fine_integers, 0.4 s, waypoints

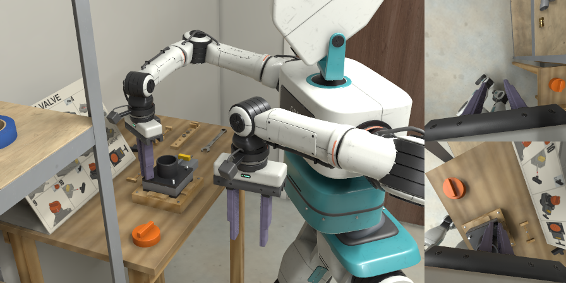R 482 -207 84, 0 0 -100, 34 -94 0, 12. L 330 230 168, 0 0 -100, 81 -59 0, 50. Base. Camera 583 1008 804, -20 -86 -46, -97 24 -2
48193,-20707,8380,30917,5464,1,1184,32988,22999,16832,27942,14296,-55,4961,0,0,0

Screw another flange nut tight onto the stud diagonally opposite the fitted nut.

48199,-20708,8388,30490,-7497,-11,0,32991,22999,16833,27941,14296,-55,4961,1,-7,-2
